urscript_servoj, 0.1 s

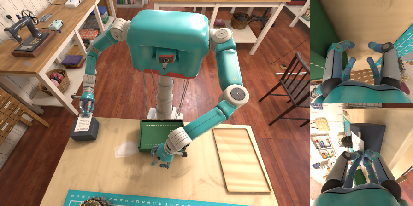R joints -13 56 -9 118 -155 19 72, 452 -389 978, 90 25 -34, -42 61 -67, 4, tips 0 -9 124, 9 0 125, 0 9 125, -8 0 125. L joints 70 30 -70 64 -98 56 101, 603 75 958, 25 -37 -89, 58 79 -17, 46, tips 0 30 123, 29 0 123, 0 -30 123, -30 0 123. Torso joints 542. Base. Camera 776 121 1683, -56 -16 -81, -24 97 -2
servoj([-0.2309, 0.9830, -0.1537, 2.0654, -2.7028, 0.3318, 1.2548]) # right
rq_move(247) # right
set_thumb([0.000, -0.009, 0.124]) # right
set_index([0.009, 0.000, 0.125]) # right
set_middle([0.000, 0.009, 0.125]) # right
set_ring([-0.008, 0.000, 0.125]) # right
servoj([1.2280, 0.5164, -1.2138, 1.1255, -1.7081, 0.9830, 1.7680]) # left
rq_move(161) # left
set_thumb([0.000, 0.030, 0.123]) # left
set_index([0.029, 0.000, 0.123]) # left
set_middle([0.000, -0.030, 0.123]) # left
set_ring([-0.030, 0.000, 0.123]) # left
set_torso([0.542])
set_base([0.000, 0.000, 0.0000])

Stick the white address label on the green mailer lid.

servoj([-0.2291, 0.9832, -0.1553, 2.0635, -2.7020, 0.3320, 1.2548]) # right
rq_move(255) # right
set_thumb([0.000, 0.018, 0.105]) # right
set_index([-0.023, 0.000, 0.095]) # right
set_middle([0.000, -0.027, 0.094]) # right
set_ring([0.024, 0.000, 0.094]) # right
servoj([1.2283, 0.5156, -1.2139, 1.1244, -1.7079, 0.9833, 1.7676]) # left
set_index([0.030, 0.000, 0.123]) # left
set_ring([-0.030, 0.000, 0.124]) # left
